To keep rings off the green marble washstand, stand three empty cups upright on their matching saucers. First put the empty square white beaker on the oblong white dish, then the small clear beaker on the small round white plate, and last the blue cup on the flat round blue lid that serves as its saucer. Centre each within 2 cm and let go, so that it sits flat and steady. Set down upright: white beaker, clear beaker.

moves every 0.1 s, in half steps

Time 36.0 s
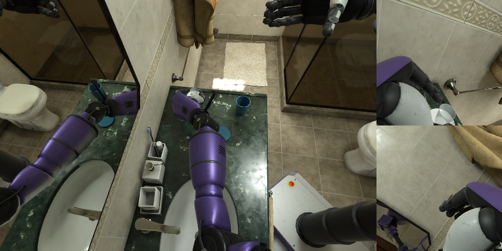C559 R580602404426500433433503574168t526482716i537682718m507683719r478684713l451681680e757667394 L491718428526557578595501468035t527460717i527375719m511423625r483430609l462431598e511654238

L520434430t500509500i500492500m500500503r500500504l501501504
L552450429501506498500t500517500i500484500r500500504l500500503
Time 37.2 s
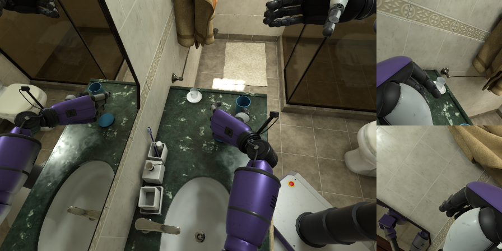C559 R580601404426500433433503574168t526481716i537682718m507683719r478684713l451681680e757667394 L539701388526555579595501468063t526479717i527358719m511424630r483430616l462431605e517660202

L573520495
L545528517502504496500e521524535
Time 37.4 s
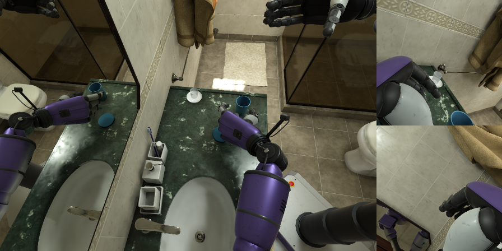C559 R580601404426500433433503574168t526482716i537682718m507683719r478684713l451681680e757667394 L545702387528555579594501466063t526480717i527358719m511424630r483430616l462431605e522664201

L521524521e510514540
L508512511e497504530
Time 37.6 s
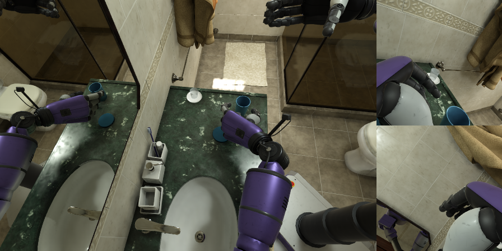C559 R580602404425500433433503575168t526482716i537682718m507683719r478684713l451681680e757667394 L549706391528554579594501466063t526480717i527358719m511424630r483430616l462431605e524666204

Le492498521
hold
